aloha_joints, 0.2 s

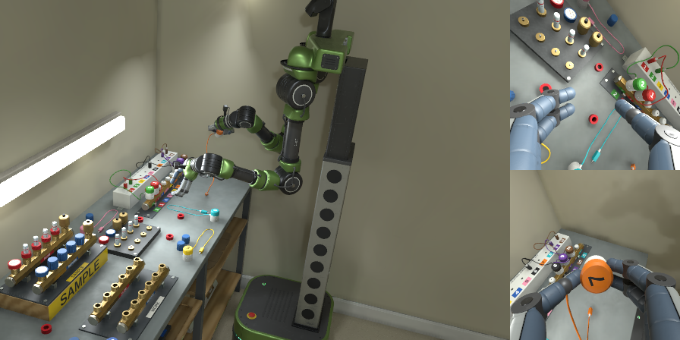R joints -59 11 118 -60 -96 163, 433 -6 343, 38 -72 -58, -88 -48 1, 28, tips 0 -22 144, 12 22 146, -12 23 146. L joints 36 -9 120 60 -80 90, 499 353 203, 57 0 -82, 53 -76 37, 50, tips 0 34 146, 12 -33 146, -12 -33 147. Torso joints 704. Base. Camera -162 2007 1119, 18 -89 -41, -96 -24 10
[0.632, -0.154, 2.103, 1.049, -1.394, 1.578, 0.40, 0.000, 0.034, 0.146, 0.012, -0.033, 0.146, -0.012, -0.033, 0.147, -1.032, 0.193, 2.068, -1.050, -1.678, 2.843, 0.22, 0.000, -0.022, 0.144, 0.012, 0.022, 0.146, -0.012, 0.023, 0.146, 0.704, 0.000, 0.000, 0.000]

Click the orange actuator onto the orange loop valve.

[0.632, -0.153, 2.101, 1.049, -1.394, 1.577, 0.40, 0.000, 0.034, 0.145, 0.012, -0.032, 0.146, -0.012, -0.033, 0.147, -0.869, 0.193, 1.976, -0.808, -1.531, 2.833, 0.10, 0.000, 0.012, 0.127, 0.012, -0.010, 0.130, -0.012, -0.009, 0.131, 0.704, 0.000, 0.000, 0.000]
